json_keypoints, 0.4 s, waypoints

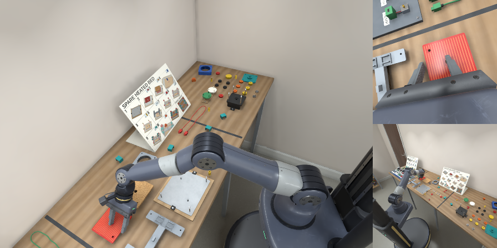R 746 67 848, 27 51 -82, 89 -45 1, 54. Base. Camera 407 430 1753, 7 -71 -70, -100 -4 -6
{"arm": {"points": [713.7, 5.6, 946.4, 712.8, 83.7, 848.1, 779.0, 49.9, 848.7]}, "base": [0.0, 0.0, 0.000]}

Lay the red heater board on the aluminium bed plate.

{"arm": {"points": [713.7, 6.2, 945.8, 714.1, 83.6, 847.4, 777.6, 51.2, 848.0]}}
